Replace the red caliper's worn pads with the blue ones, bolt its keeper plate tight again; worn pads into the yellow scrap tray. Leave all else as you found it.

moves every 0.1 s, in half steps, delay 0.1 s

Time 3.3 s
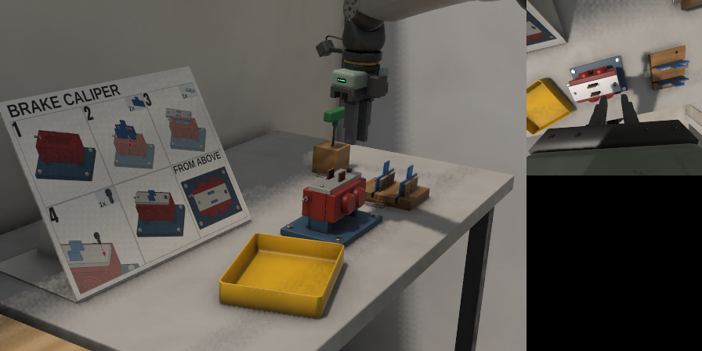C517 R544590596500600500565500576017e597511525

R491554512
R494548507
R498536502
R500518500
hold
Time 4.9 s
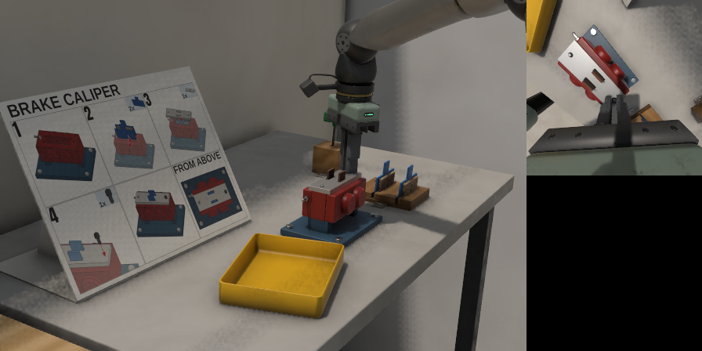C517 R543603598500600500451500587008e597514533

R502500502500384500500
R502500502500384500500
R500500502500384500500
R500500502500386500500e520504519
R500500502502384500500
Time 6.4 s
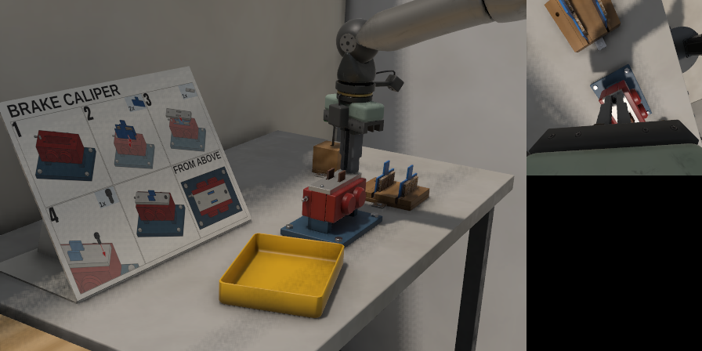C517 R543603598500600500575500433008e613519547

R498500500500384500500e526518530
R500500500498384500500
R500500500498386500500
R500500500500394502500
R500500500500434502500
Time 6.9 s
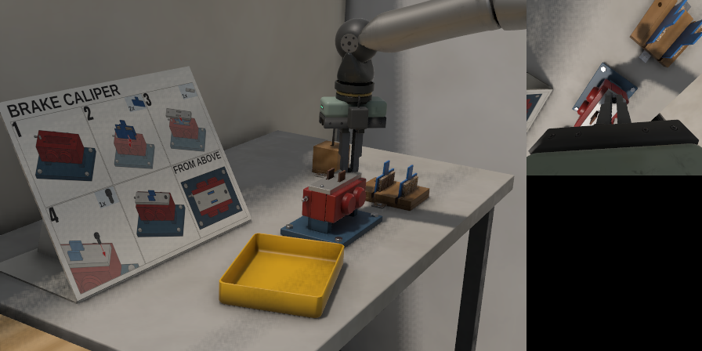C517 R543603598500600500593499537008e620524555

R500500500500478500500
hold
hold
R500500500500518500510
R500500500500542500508
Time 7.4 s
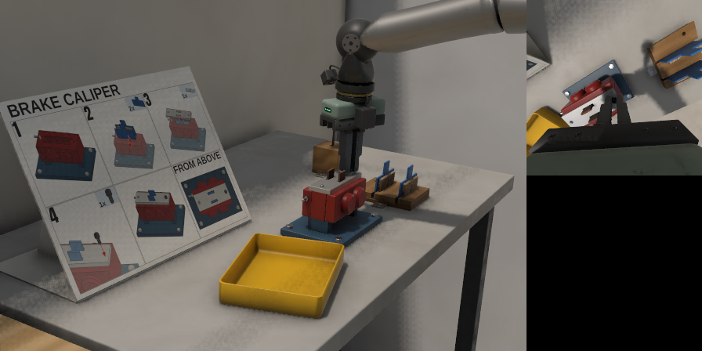C517 R543603598500600500584500555008e620524555

R500500500500574500500
R500500500500602500500
R500498500500614500500
R500500500500614500500
R500500500500614500500e482488480
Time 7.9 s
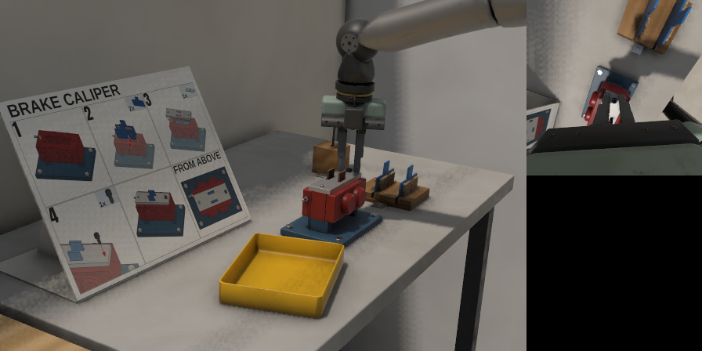C517 R543603599500600500595500470016e614519548

R500500500500616500500
R500500500500616500500
R498500498500616500500
R500500500500616500500
R500500500500616500500
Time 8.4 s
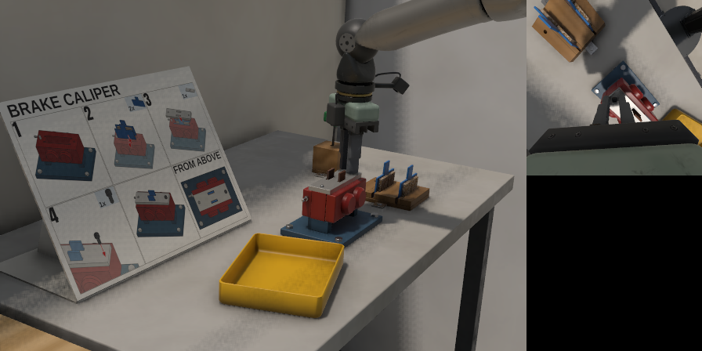C517 R543603598500600500526500403016e609517543

R500500500500614500500e485496486
R500500500500616500500
R502500500500616500500
R500500500500614500500
R500500500500616500500
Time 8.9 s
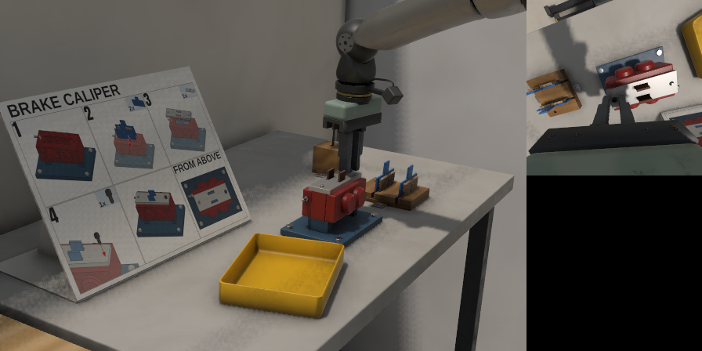C517 R543603598500600500424500435016e604515539

R500500500500616500500
R500500500500616500500
R500500500500616500500e490498490
R500500500500614500500
R500500500500614500500
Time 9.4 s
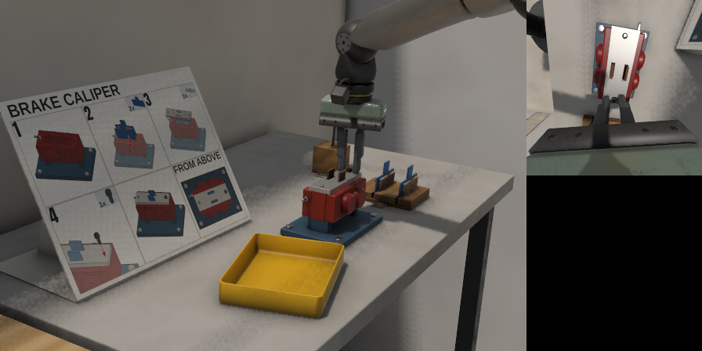C517 R543603598500600500408500540016e600515535

R498500500500616500500
R500500500500616500500
R500500500500616500500
R500500500502616500500
R500500500502616500500
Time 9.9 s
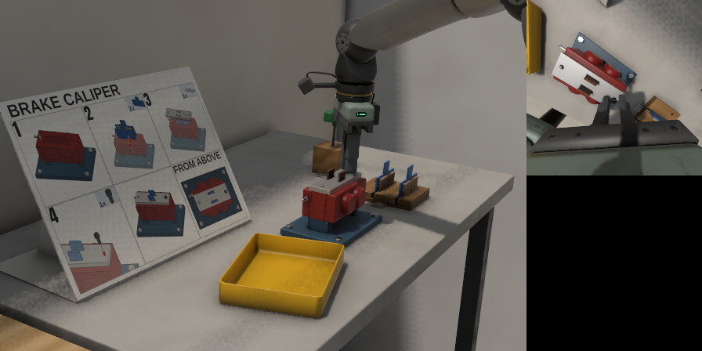C517 R543603598500600499496501600016e595514531

R500500500500604500484e492500492
R500500500500548500500
R502500500500482500500
R502500500500430500500
R502500500500398500500
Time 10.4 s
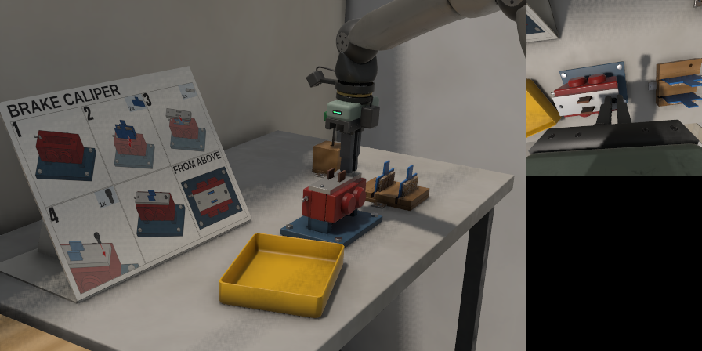C517 R543603598500600500552500585009e593514529

R502500500500386498500
R502500500500384498500
R502500500500384500500
R502500502500384500500
R502500502500384500500e518502518
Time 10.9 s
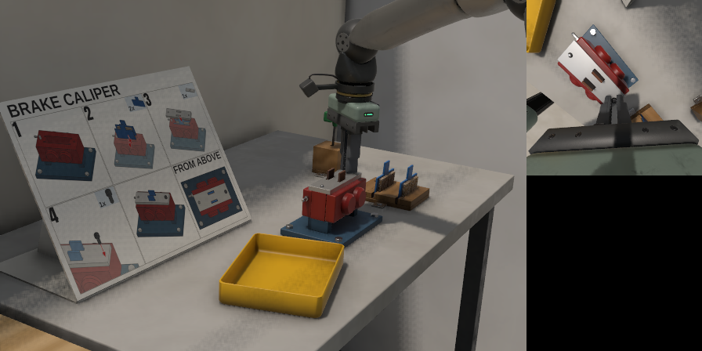C517 R543603598500600500452500588009e597514532

R502500502500384500500
R502500502500384500500
R500500502500384500500
R500500502500386500500
R500500502502384500500
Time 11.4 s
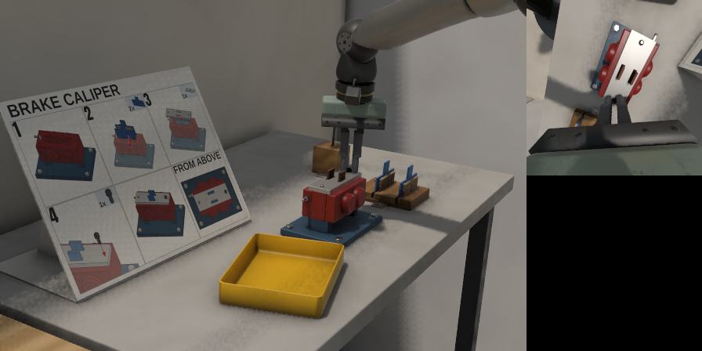C517 R543603598500600499400500494009e602515536

R499500504502384500500e520506519
R499500504500384500500
R500500502500384500500
R498500502502384500500
R498500502502384500500
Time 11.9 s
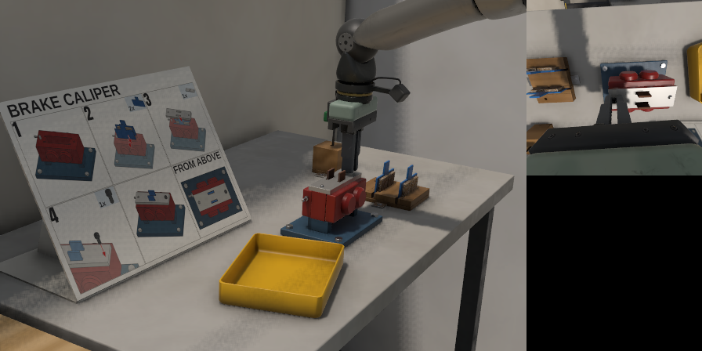C517 R543603598500600500473500404009e607516541

R498500502500384500500e522508523
R498500502500384500500
R498500502500384502500
R498500500500384502500
R498500500500384500500
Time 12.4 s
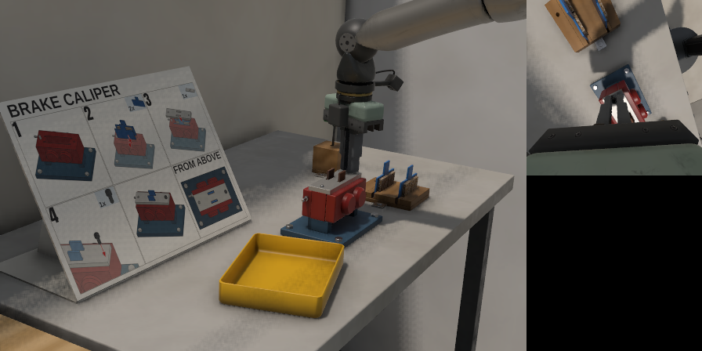C517 R543603598501600500567500425009e612518546

R498500500500384500500e525516528
R500500500500386500500
R500500500498384502500
R500500500498392500500
R500500500500434500500
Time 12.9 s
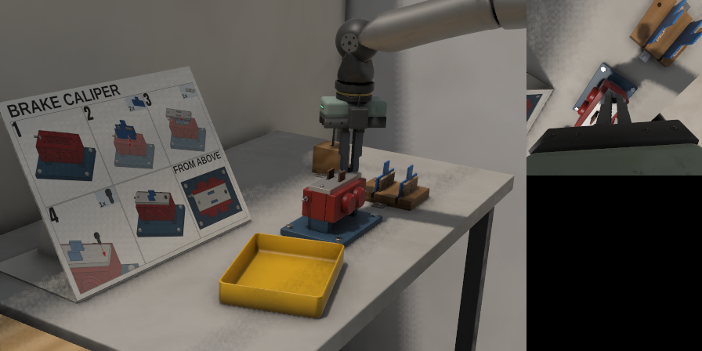C517 R543603598500600500593500538009e619523555

hold
hold
R500500500500500500500
R500500500500502500510
R500500500500518500508
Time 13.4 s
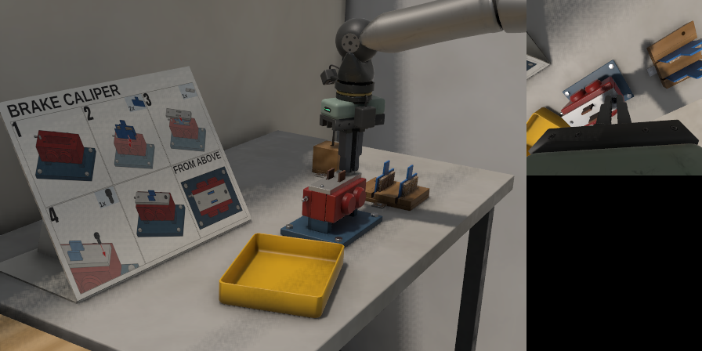C517 R543603598500600500584500554009e620524555

R500500500500540500500
R500500500500572500500
R500500500500600500500
R500500500500614500500e483486476
R500500500500616500500
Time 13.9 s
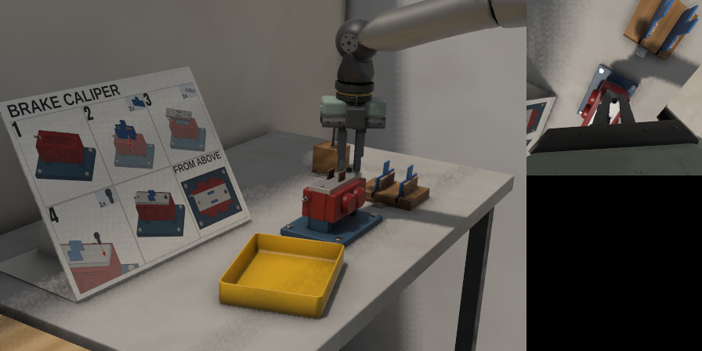C517 R543603598500600500600500493017e616521551

R500500500500616500500
R498500498500616500500
R500500500500616500500
R500500500500614500500
R500500500500614500500
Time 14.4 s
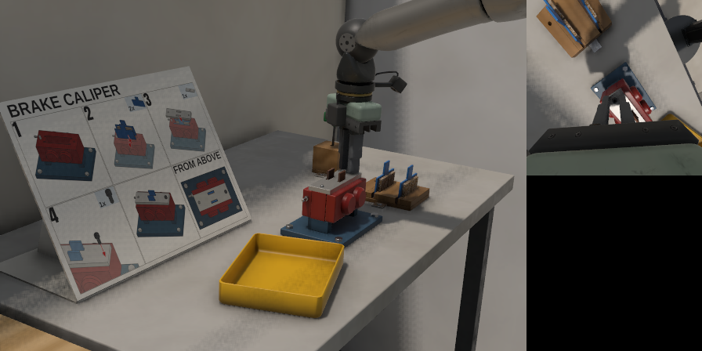C517 R543603599500600500536500407017e610518545

R500500500500616500500e485494484
R500500500500616500500
R502500500500616500500
R500500500500616500500
R500500500500614500500
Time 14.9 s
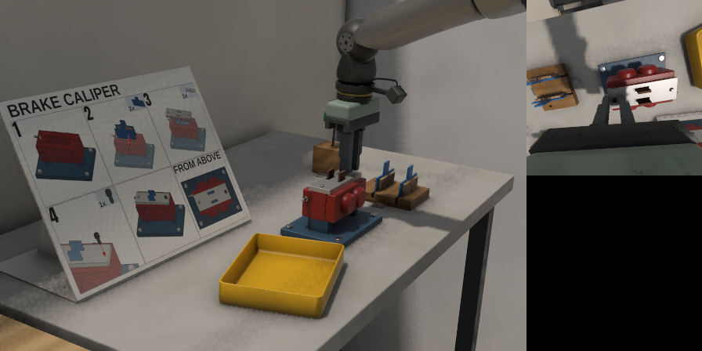C517 R543603598500600500424500435017e604515538

R500500500500616500500
R500500500500616500500
R500500500500614500500e488498491
R500500500500616500500
R500500500500616500500
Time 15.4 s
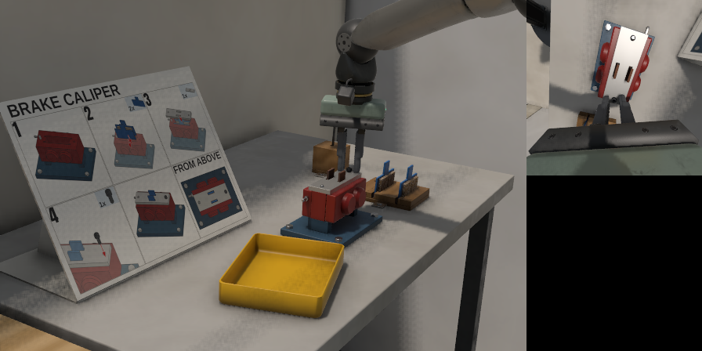C517 R543603599500600500404500529017e601515535

R498500500500616500500
R500500500500616500500
R500500500500616500500
R500500500500614500500
R500500500500614500500e490500490
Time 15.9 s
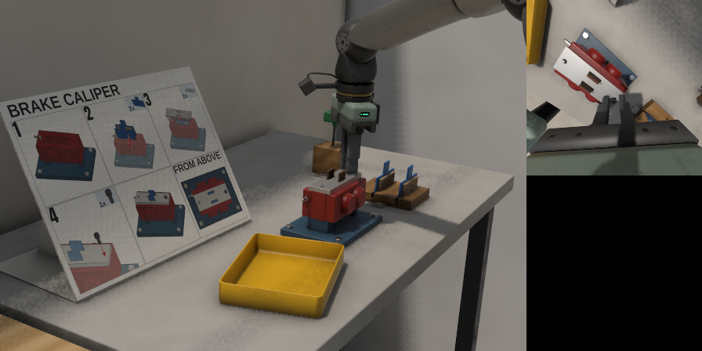C517 R543603598500600500485500599017e596514531

R500500500500616500500
R500500500500606500483
R500500500500548500500
R500500500500482500500
R502500500500430500500
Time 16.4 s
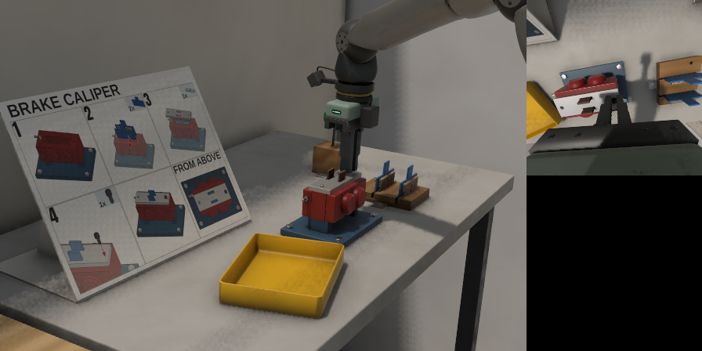C517 R543603598500600500553500585009e593515529

R502500500500398500500
R502500500500386500500
R502500500502384500500
R502500500502384500500e521500515
R502500502500384498500
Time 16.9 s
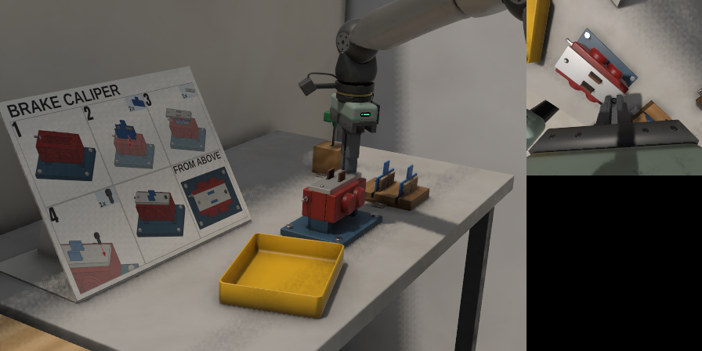C517 R543603598500600500462500592009e596514531

R502500502500384498500
R502500502500384500500
R502500502500386500500
R502500502500386500500
R499500504500384500500
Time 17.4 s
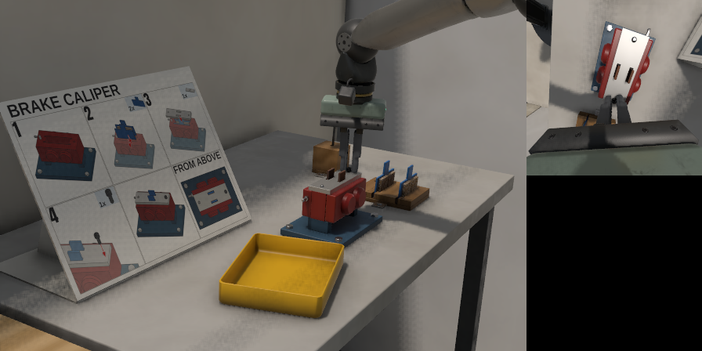C517 R543603598500600500400500506009e601515535

R499500504500384500500e520504521
R499500504500384500500
R499500504502384500500
R499500504502384500500
R498500502500384500500
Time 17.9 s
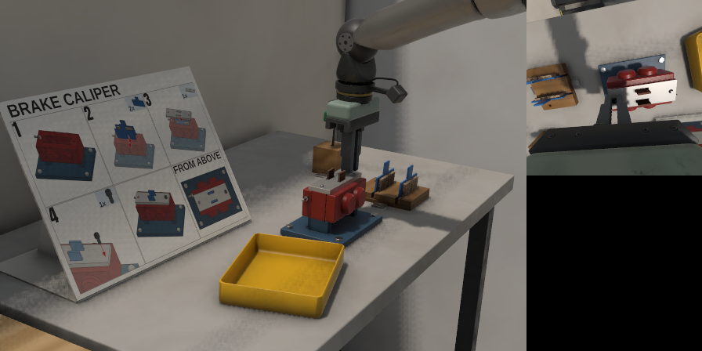C517 R543603598500600500452500412009e605516539

R498500502500384500500
R498500502500384502500e523508524
R498500502500384502500
R498500502500384502500
R498500500500384500500
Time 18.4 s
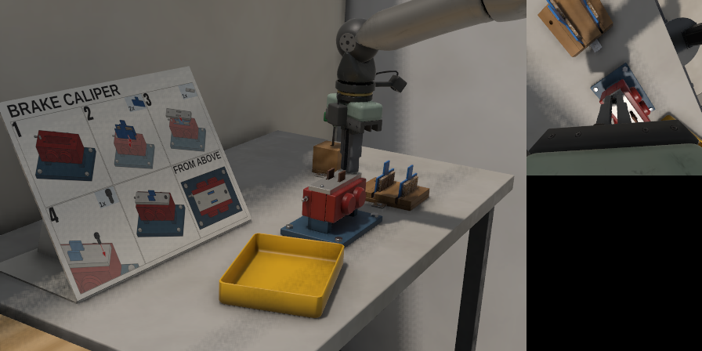C517 R543603598500600500558500419009e611517545

R498500500500384500500
R498500500500386500500e525518528
R498500500500386500500
R500500500498384502500
R500500500498392502500
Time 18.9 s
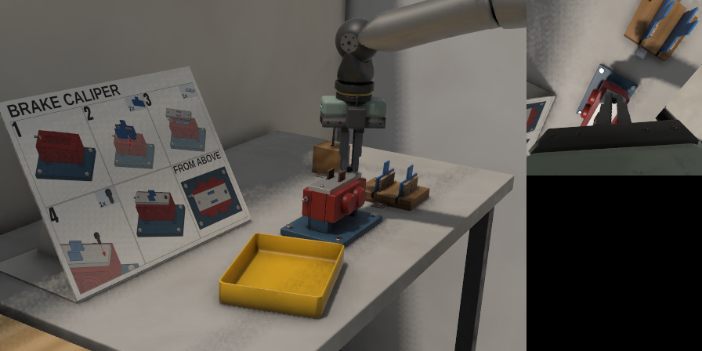C517 R543603599500600500596500528009e618522553

R500500500500434500500
R500500500500478500500
hold
hold
R500500500500518500510
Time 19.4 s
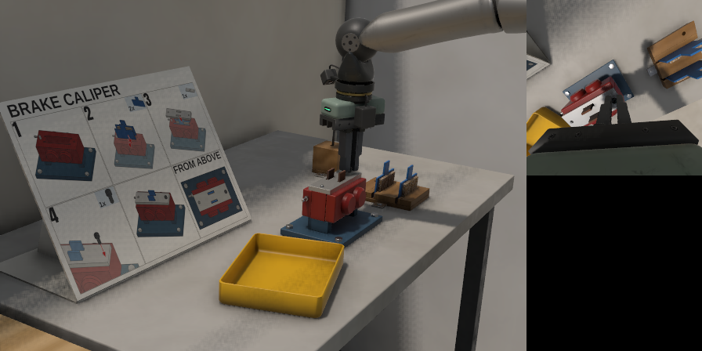C517 R543603598500600500584500555009e620524555

R500500500500542500508
R500502498500574500500
R500500500500602500500
R500498500500612500500e480484477
R500500500500614500500
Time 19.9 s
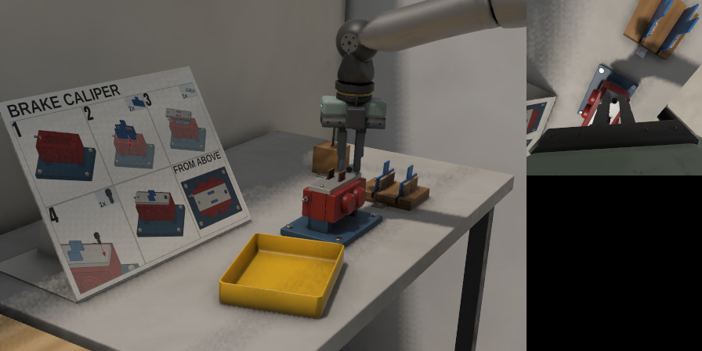C517 R543603598500600500598500482017e615520550

R500502500500616500500
R498500500500616500500
R500498500500616500500
R502498500500616500500
R500500500500616498500e483494484
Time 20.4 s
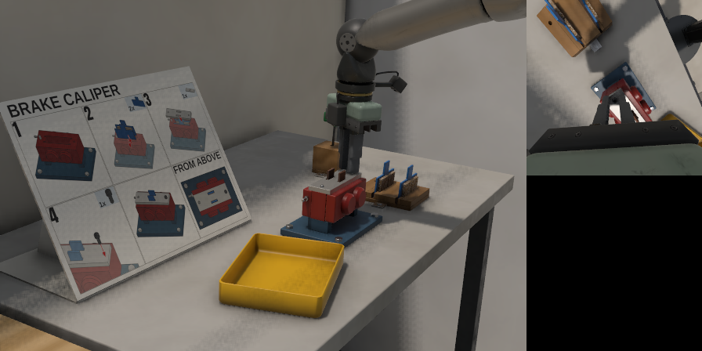C517 R543603598500600500537500407017e610517544

R500500500500616498500
R500500500500614500500
R500500498500616500500
R500500500500616500500
R500500500500616500500
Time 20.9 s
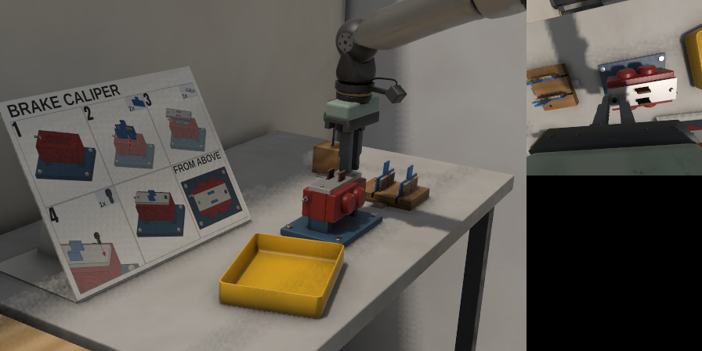C517 R543603598500600500432500427017e605515539

R500500500500616500500
R500500500500616500500
R500500500500614500500e490498490
R500500500500614500500
R500500500500616500500
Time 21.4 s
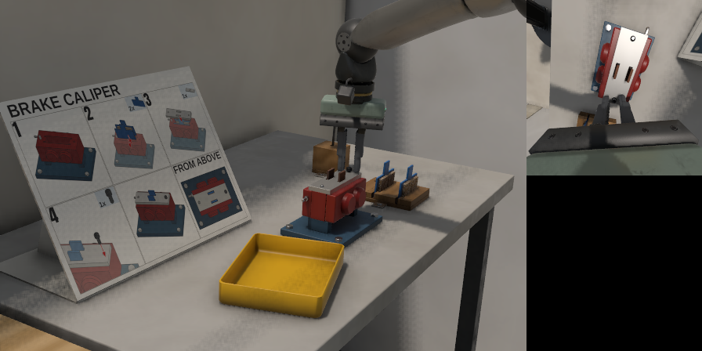C517 R543603598500600500404500529017e601515535

R498500500502616500500
R500500500502616500500
R502500500500616500500
R500500500500614500500
R500500500500616500500e488502491
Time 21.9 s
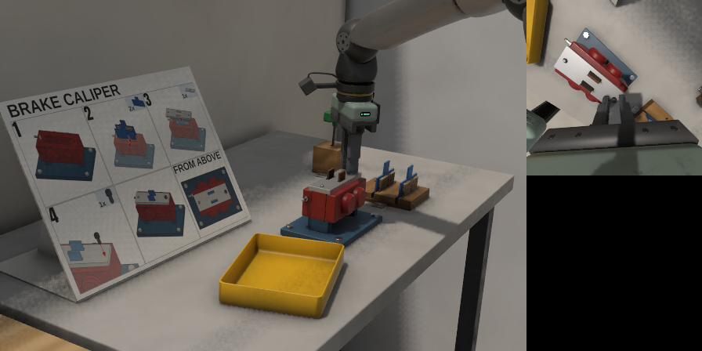C517 R543603598500600500485500599017e596514531

R500500500500616500500
R500500500500604500483
R498500500500548500500
R500500500500484500500
R500500500500430500500
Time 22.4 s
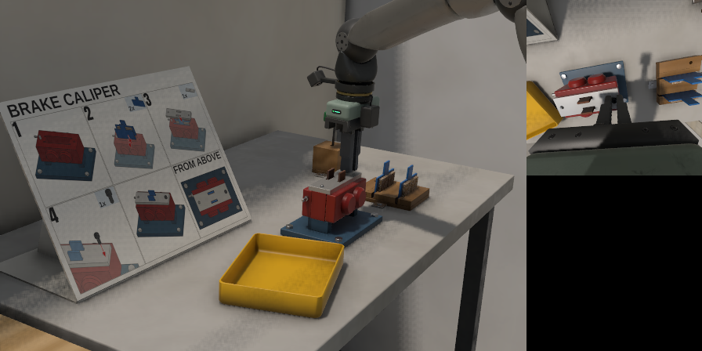C517 R543603598500600500557500582008e593515529

R500500500500398500500
R500500500500386500500
R500500500500384500500
R500500502500384500500e521500517
R500500502500384500500
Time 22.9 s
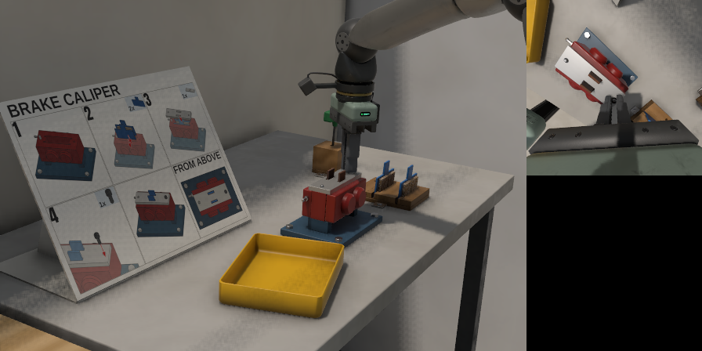C517 R543603598500600500451500587008e597514532

R500500502500384500500
R500500502500384500500
R500500502500384500500
R500500502500384500500
R500500502500386500500
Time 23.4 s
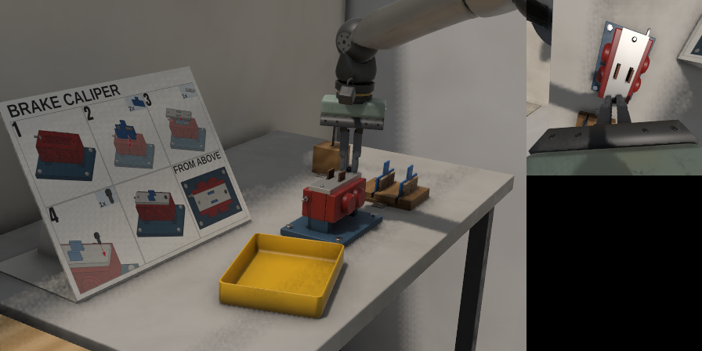C517 R543603598500600500400500505008e601515535

R500500502500384500500e520504519
R500500502500384500500
R500500502500386500500
R500500502500386500500
R500500502500384500500
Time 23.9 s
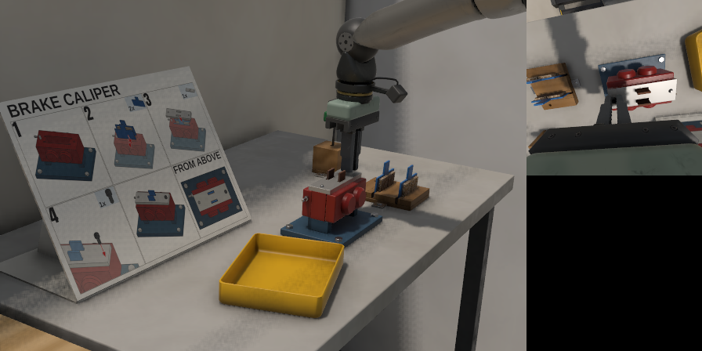C517 R543603598500600500451500413008e606516539

R500500502500384500500
R500500502500384500500e522508523
R500500502500384500500
R500500502500384500500
R500500500500384500500
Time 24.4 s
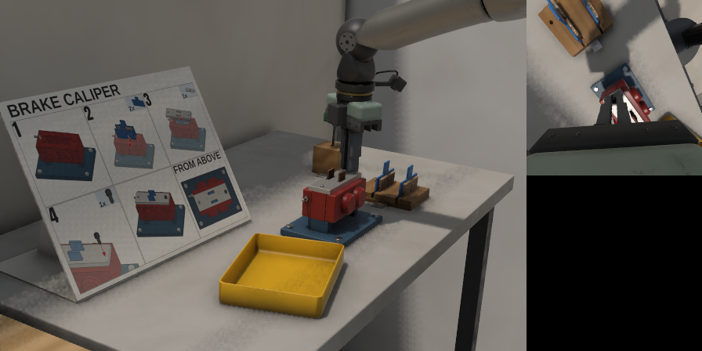C517 R543603598500600500567500425008e612518546

R500500500500384500500
R500500500500386500500e525516528
R500500500500384500500
R500500500500384500500
R500500500498392500500
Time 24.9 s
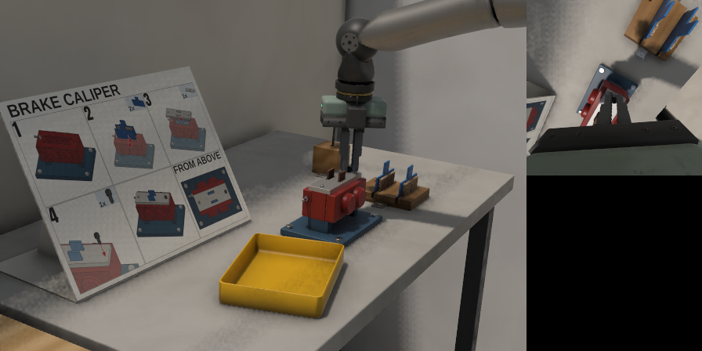C517 R543603598500600501599500517008e617521551

R500500500498434500500
R500500500500478500500
hold
hold
R500500500500518500510
